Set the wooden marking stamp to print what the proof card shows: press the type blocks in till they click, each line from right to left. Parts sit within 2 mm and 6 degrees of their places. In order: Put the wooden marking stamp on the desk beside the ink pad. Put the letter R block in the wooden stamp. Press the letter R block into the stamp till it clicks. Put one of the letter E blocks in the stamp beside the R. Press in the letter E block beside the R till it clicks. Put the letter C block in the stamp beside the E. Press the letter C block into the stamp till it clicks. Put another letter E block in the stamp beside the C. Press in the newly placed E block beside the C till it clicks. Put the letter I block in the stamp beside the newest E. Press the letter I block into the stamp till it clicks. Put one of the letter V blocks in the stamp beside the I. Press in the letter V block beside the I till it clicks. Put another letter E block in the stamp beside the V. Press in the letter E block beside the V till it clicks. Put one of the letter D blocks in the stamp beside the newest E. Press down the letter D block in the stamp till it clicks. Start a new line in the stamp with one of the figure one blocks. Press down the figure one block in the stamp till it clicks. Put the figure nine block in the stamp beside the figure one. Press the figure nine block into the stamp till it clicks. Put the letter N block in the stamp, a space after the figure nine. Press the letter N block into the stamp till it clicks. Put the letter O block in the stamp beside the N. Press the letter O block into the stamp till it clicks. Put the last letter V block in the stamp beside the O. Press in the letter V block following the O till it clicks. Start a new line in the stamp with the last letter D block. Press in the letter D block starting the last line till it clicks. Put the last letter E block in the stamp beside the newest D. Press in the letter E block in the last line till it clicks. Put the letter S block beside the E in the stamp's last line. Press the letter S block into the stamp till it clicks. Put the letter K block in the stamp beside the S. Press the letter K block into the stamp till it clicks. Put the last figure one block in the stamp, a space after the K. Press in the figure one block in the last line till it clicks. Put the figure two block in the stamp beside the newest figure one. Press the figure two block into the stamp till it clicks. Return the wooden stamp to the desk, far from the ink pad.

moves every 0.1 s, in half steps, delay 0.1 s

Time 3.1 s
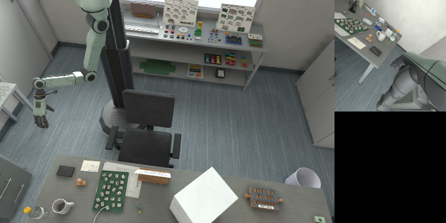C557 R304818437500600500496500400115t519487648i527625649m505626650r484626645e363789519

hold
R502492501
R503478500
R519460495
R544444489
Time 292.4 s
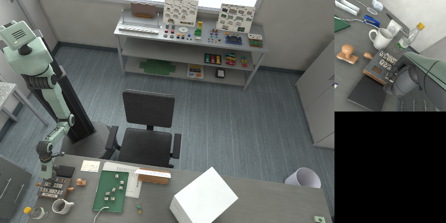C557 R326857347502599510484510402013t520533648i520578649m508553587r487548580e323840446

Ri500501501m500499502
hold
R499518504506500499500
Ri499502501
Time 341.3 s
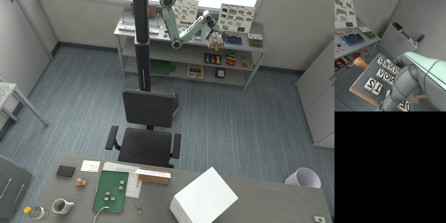C557 R627791642500600500600500501115t519479643i528630646m506630648r484630643e538796633

B536499479
R497492500 B533499481
R496492502 B530499483
B527500486
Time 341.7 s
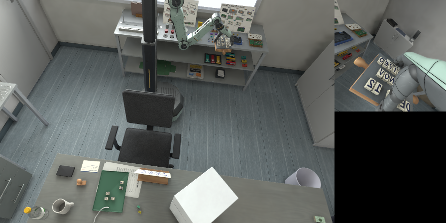C557 R643792632500600500600500494115t519479643i528630646m506630648r484631643e552796630

B524500488
B521500488
Rt499521504m499489501r500496501 B518500489
B515500491
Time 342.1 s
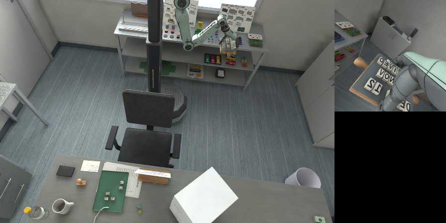C557 R652792626500600500599500490115t519479643i528630646m506630648r484631643e562796627

B511500493
B508500494
B505500495
hold
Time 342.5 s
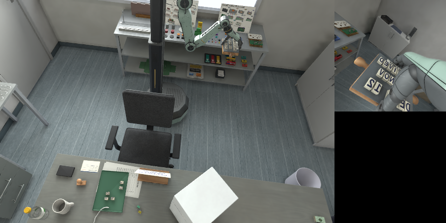C557 R656792624500600500599500488115t520479643i528630646m505630648r484630643e566796626

hold
hold
B501500499
B504500496
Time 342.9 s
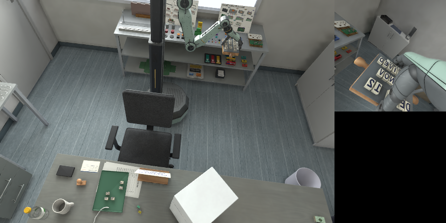C557 R656791624500600500599500488115t520479643i528630646m505630648r484630643e566796626

B509500491
B513500486
B518500483
B522500478
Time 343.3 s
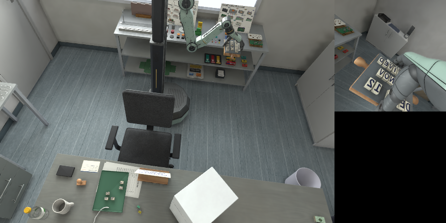C557 R660791618500600500599500485115t520479643i528630646m505630648r484630643e569796624

B526499473
R500494497t497521504i500479505 B530499469
B534499466
B538499462
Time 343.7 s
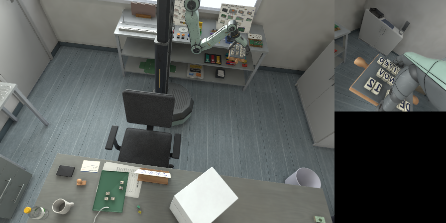C557 R672791601500600500597500475115t520479643i528630646m505630648r484630643e583796616

B541499456
B545498452
B548498447
B550497445
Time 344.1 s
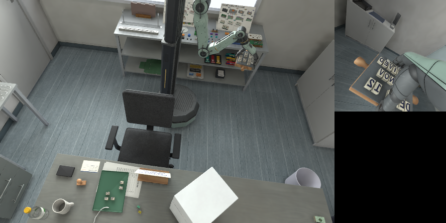C557 R685791576500600500592500461115t520479643i528630646m505630648r484630643e599796603

B553497442
Rt496521504 B556497441
B558497438
B559496435
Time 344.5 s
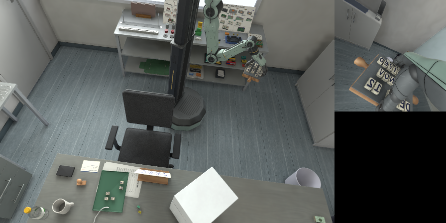C557 R697791541500600500583500444115t520479643i528630646m505630648r484630643e617796584

B561496433
R497492497 B563496434
B564496433
B564496431
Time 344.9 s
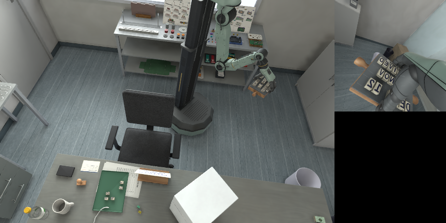C557 R701791500500600500570500428115t519479643i528630646m505630648r484630643e633796559

B564495430
B565495430
B565495432
B564496433
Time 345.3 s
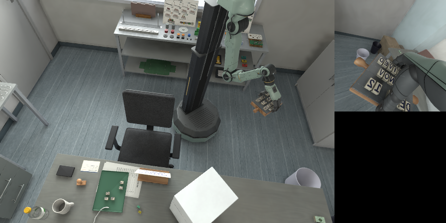C557 R698791463500600500555500416115t519479643i528630646m505630648r484630643e641796537

B563496434
B561496434
B560496435
B558496438
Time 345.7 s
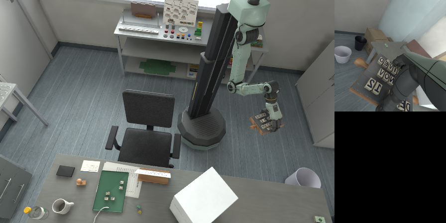C557 R685791419500600500534500406115t519479643i528630646m505630648r484630643e646796501

B556496441
B554496444
B552497447
B548497451
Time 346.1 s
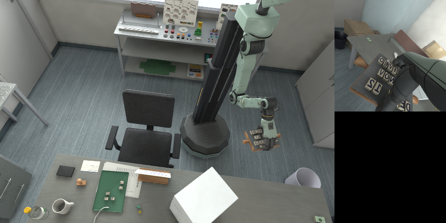C557 R667791388500600500516500401115t519479643i528630646m505630648r484630643e644796475

B545497454
R499492504 B542497458
B538498463
B534498468
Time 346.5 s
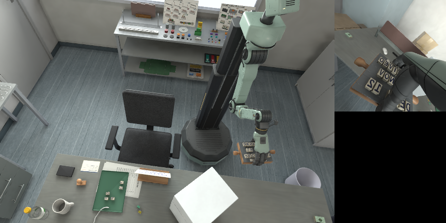C557 R648792366500600500501500400115t519479643i528630646m505630648r484630643e639796456

B531499472
B527499477
B523499481
R502492504 B518499484
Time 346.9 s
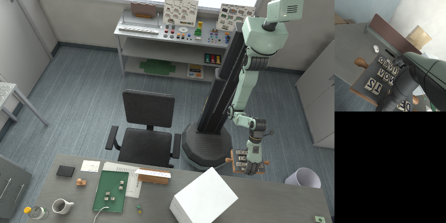C557 R636792353500600500492500400115t519479643i528630646m505630648r484630643e635796443

B514499489
B509500493
R502492504 B505500496
hold
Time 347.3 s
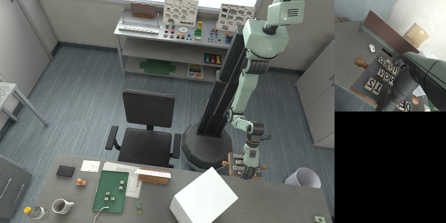C557 R633792348500600500490500400115t519479643i528630646m505630648r484630643e633796439

hold
hold
hold
hold
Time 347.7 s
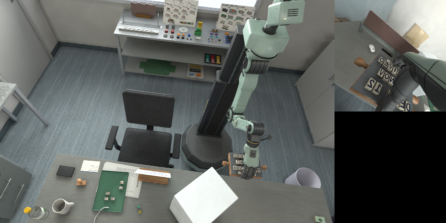C557 R632791349500600500490500401115t519479643i528630646m505630648r484630643e633796439

hold
hold
hold
R502498501
R504506498
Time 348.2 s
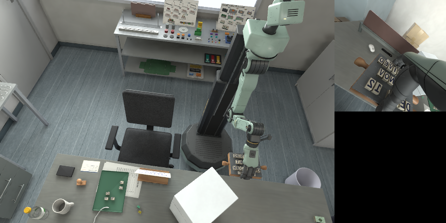C557 R632792349500600500490500401115t519479643i528630646m505630648r484630643e633796439

R512516494
R519524489
R531532481
R544538474
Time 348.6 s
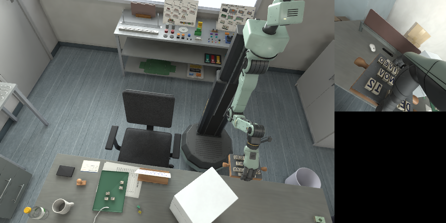C557 R635797347500600500490500401115t519479643i528630646m505630648r484630643e634796442

R555542467
R564542462502502501500
R571542457i499479505m500489501r501495501
R573542454
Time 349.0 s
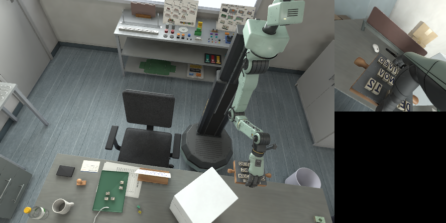C557 R648808339499600502489502401115t519479643i528630646m505630648r484630643e638796440

R572540455
R571540457
R571542457500502500500
R571546457
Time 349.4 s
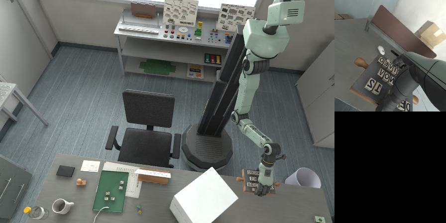C557 R662818330499600502489502401115t519479643i528630646m505630648r484630643e642794436

R568550457
R564554459
R557558464
R552564467500502500500
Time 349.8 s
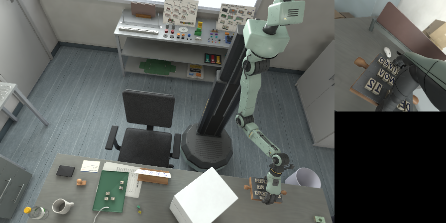C557 R677831321498600503488503401115t519479643i528630646m505630648r484630643e648791428

R543570473
R534574476
R525572484
R516566490
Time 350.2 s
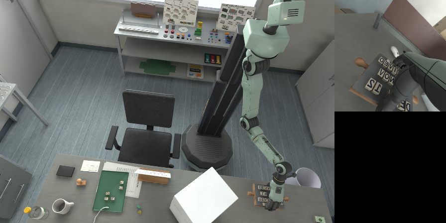C557 R687850314498600504487504401115t519479643i528630646m505630648r484630643e654787421

R507556495
R503546497
R501536498
R498526499
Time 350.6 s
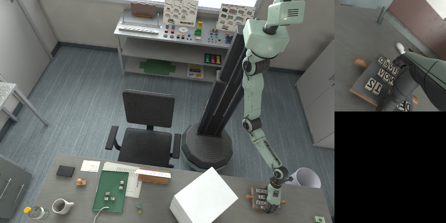C557 R689864313498600504487504401115t519479643i528630646m505630648r484630643e655785418

R498514499
R499504502
R499498502
hold
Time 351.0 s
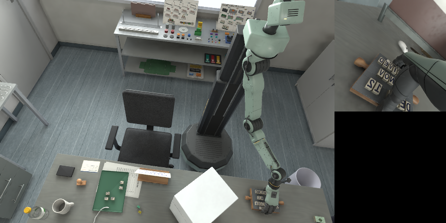C557 R689868313499600503487503401115t519479643i528630646m505630648r484630643e656784417

hold
R500494500
Rt498521504r500496501
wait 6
R499498502t499514503i500486504m500492501r500497501
Rt500504501i500496501m500498500r500499500
Rt500499500i500501500m500501500r500501500
hold
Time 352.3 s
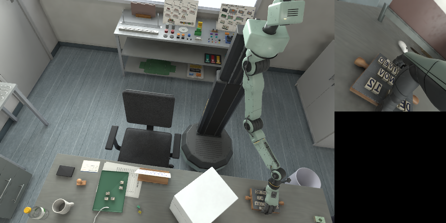C557 R689868313499600503487503401115t520478643i528632645m505631647r484631643e656784417

Rt499499499i500500499m500500499r500501499
Rt499499499m500501499r500501499
Rt499497497i500502497m500503497r500503497
Rt500494494i500508494m500509493r500508495
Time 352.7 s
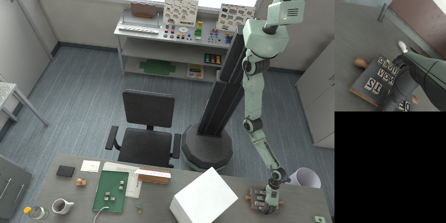C557 R689867313499600503487503401115t519475642i528633644m505633646r484633641e656784417

Rt503493495i500511493m500510493r500509494
Rt500496497i500507496m500507495r500507495
hold
Rt499500500
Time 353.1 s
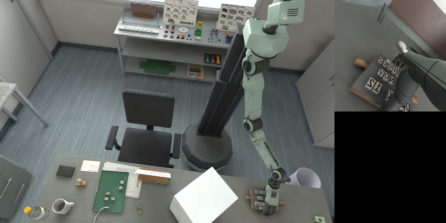C557 R689867313498600503487503401115t519471637i528642638m505642639r484642635e656784417

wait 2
R500500500
R500502500
R502500501
R502492501
R500482500
